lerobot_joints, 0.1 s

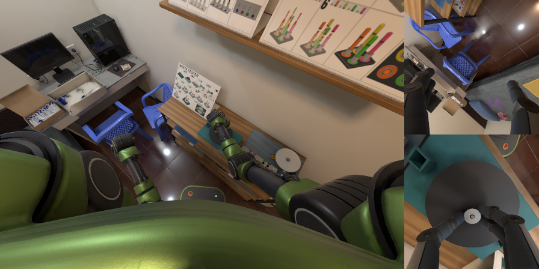R joints -22 22 58 -40 -86 -80, 567 -99 83, -1 0 -100, -29 96 0, 22, tips 0 -20 145, 12 19 147, -12 18 146. L joints 35 -18 124 -26 -106 -32, 327 462 215, 42 39 -82, -90 5 -44, 126, tips 0 75 145, 12 -74 147, -12 -74 147. Torso joints 816. Base. Camera 95 6 981, 44 4 -90, 8 -100 0
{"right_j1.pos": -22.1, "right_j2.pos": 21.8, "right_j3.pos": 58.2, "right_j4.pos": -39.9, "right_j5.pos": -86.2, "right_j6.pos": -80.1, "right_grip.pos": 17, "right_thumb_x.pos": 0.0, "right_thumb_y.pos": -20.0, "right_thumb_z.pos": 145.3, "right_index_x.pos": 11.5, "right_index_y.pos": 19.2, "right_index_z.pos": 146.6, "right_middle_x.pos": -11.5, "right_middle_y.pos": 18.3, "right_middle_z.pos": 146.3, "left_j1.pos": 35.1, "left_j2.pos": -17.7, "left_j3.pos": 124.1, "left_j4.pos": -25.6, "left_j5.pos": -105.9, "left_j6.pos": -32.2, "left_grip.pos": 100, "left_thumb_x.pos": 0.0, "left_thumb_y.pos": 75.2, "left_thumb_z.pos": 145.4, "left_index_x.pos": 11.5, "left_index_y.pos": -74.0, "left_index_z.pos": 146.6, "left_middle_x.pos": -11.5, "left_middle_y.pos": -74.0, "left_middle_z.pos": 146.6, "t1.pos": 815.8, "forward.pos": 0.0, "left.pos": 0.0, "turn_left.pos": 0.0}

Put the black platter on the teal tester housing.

{"right_j1.pos": -22.1, "right_j2.pos": 22.4, "right_j3.pos": 54.6, "right_j4.pos": -40.0, "right_j5.pos": -83.9, "right_j6.pos": -78.2, "right_grip.pos": 5, "right_thumb_x.pos": 0.0, "right_thumb_y.pos": -13.2, "right_thumb_z.pos": 143.1, "right_index_x.pos": 11.5, "right_index_y.pos": 13.2, "right_index_z.pos": 144.6, "right_middle_x.pos": -11.5, "right_middle_y.pos": 13.2, "right_middle_z.pos": 144.5, "left_j1.pos": 35.2, "left_j2.pos": -17.7, "left_j3.pos": 124.1, "left_j4.pos": -25.5, "left_j5.pos": -105.8, "left_j6.pos": -32.2, "left_grip.pos": 100, "left_thumb_x.pos": 0.0, "left_thumb_y.pos": 75.2, "left_thumb_z.pos": 145.4, "left_index_x.pos": 11.5, "left_index_y.pos": -74.1, "left_index_z.pos": 146.5, "left_middle_x.pos": -11.5, "left_middle_y.pos": -74.1, "left_middle_z.pos": 146.5, "t1.pos": 815.9, "forward.pos": 0.0, "left.pos": 0.0, "turn_left.pos": 0.0}
